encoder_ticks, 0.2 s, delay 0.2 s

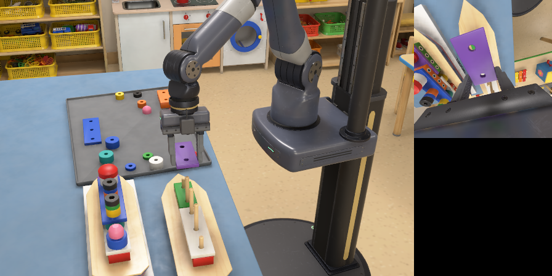R joints -26 34 84 9 57 119, 485 239 190, 4 17 -98, -99 15 -1, 53. Torso joints 517. Base. Camera 794 1232 865, -29 -81 -51, -94 34 0
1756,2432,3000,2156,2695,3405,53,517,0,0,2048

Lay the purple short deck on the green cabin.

1743,2454,2997,2160,2673,3413,42,517,0,0,2048
